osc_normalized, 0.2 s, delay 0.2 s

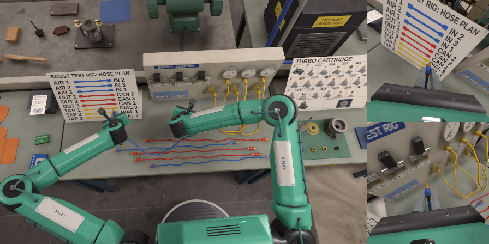R 633 7 236, 68 -32 -66, -42 -91 0, 13. L 640 368 206, 70 22 -67, 38 -92 9, 13. Base. Camera 152 86 1270, 37 -3 -93, -8 -100 0

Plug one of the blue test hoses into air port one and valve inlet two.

[0.044, 0.037, 0.006, -0.003, -0.003, 0.184, 0.99, 0.032, -0.276, -0.074, -0.022, -0.006, -0.182, 0.99, 0.000, 0.000, 0.000]
